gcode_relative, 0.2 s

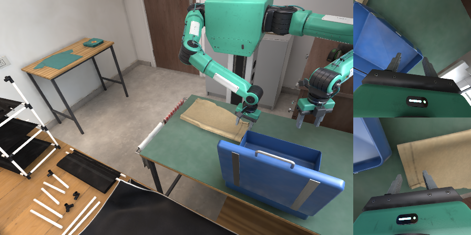R 471 216 804, -1 -14 -99, -5 -99 14, 58. L 521 484 963, -1 1 -100, -52 85 1, 60. Base. Camera 1311 429 1610, -60 -46 -65, -52 84 -11

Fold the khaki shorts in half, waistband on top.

T1 G91 G1 X2.0 Y3.7 Z-2.4 A-0.3 B0.2 C0.8 S57.9
T2 G91 G1 X2.8 Y1.5 Z0.3 A-0.2 B0.0 C-0.2 S60.0
